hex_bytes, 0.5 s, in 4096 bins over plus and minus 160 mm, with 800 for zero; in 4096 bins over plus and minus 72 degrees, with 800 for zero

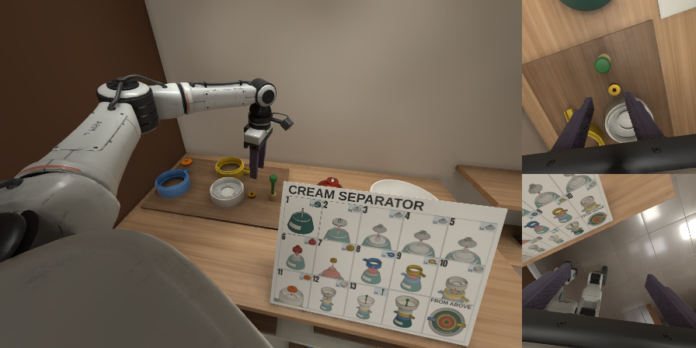R 362 245 22, 0 100 -1, 73 0 -69, 128. L -13 401 542, -6 100 3, -35 1 -94, 54. Base. Head 43 38. Camera 538, 0 61 79, 100 0 0

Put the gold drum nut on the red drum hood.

800800800800800800000763885B5B7F485B6B294B800800800800800
